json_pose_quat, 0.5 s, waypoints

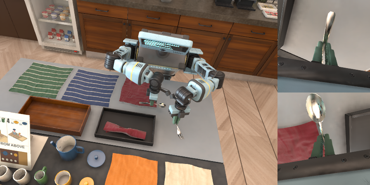R 539 -24 65, 0 0 -100, 100 1 0, 7. L 666 128 77, 14 1 -99, -33 94 -4, 9. Base. Camera 1354 -84 1010, -69 -3 -73, -13 99 9
{"right": {"position": [0.539, -0.024, 0.065], "rotation": [0.001, -0.705, -0.709, -0.001], "gripper": 0.007}, "left": {"position": [0.666, 0.128, 0.077], "rotation": [0.071, -0.171, 0.983, -0.009], "gripper": 0.009}, "base": [0.000, 0.000, 0.000]}

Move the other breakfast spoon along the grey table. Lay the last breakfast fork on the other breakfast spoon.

{"right": {"position": [0.538, -0.023, 0.065], "rotation": [0.002, -0.705, -0.709, -0.001], "gripper": 0.004}, "left": {"position": [0.664, 0.132, 0.077], "rotation": [0.070, -0.172, 0.983, -0.008], "gripper": 0.006}}
